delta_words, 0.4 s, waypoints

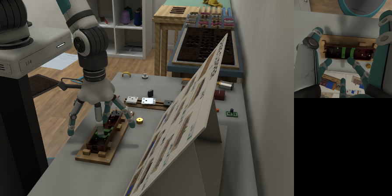R -140 487 704, 1 100 0, 88 -1 48, 120, tips 0 -88 147, 112 -36 129, 12 17 147, -57 78 143, -41 -13 151. Base. Camera 1364, 0 50 87, 100 0 0

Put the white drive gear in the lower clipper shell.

R right 0 close 61t500563502i500500500m500500500r521471509l465489498
